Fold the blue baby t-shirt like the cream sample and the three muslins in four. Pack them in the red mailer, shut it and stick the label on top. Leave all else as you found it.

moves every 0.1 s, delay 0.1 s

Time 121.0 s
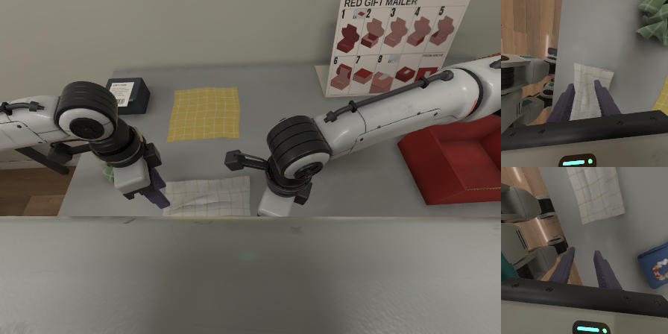C562 R513619284500600500537500593043e586540301 L445619293500600491461508592043e375547271 E500562

R500500500500500500500
R500500500500500500507
hold
hold
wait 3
R487507518501496500493 L497508506501504500492
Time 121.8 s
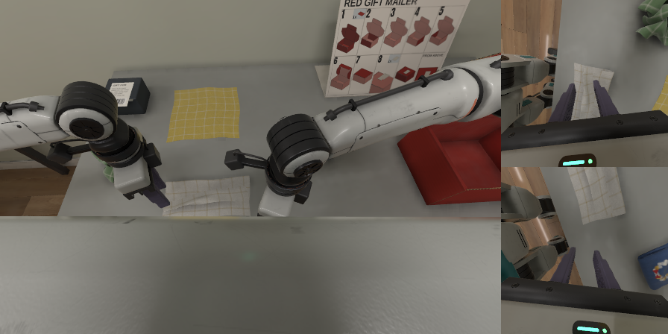C562 R513619284500600500537501593040e586540301 L445619293500600491461508592040e375547271 E500562

R475514535501491500485e477501507 L494516512502507500485
R471516540500488499500 L494519514502509500500
R474515537500488500486 L494518513502509500477
R477515532500488501500 L495516511503509499500
R479514528500488501492 L496515509503509499493
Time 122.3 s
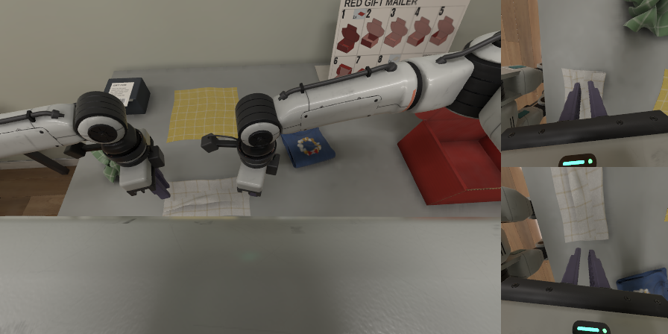C562 R501626301500600500520500598017e575542303 L442627299500600494474505596017e375549271 E500562

R482514523501489500500 L496514508502509500500
R486514519501489500491 L498514507503510500490
R491514513501488501500 L499513504503509500500
R494513508501489501500 L499512502502508500500
R497513504 L499511501501505500500
